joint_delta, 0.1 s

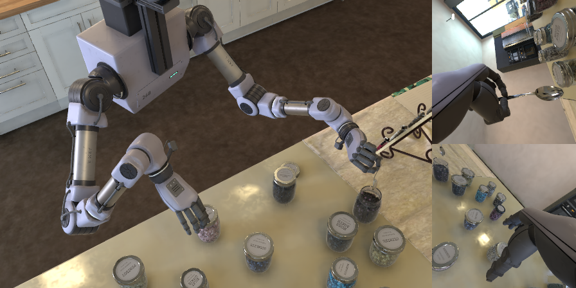R joints 27 41 132 -136 112 -151, 425 -257 300, 0 0 -100, 100 0 0, 96, tips 15 -12 123, 26 105 124, 5 106 125, -16 106 122, -40 102 103. L joints 32 8 85 69 -39 -119, 758 215 272, 99 3 -17, -9 93 -35, 0, tips 15 -37 109, 21 -52 110, 5 -44 67, -12 -42 59, -28 -39 54. Torso joints 590. Base. Camera 972 -686 1335, -46 48 -75, 76 64 -6

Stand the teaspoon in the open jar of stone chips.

R497505503504497505500 L496499505495501504500t502496498i500504498m500500500r500500500l500500500 B510500509
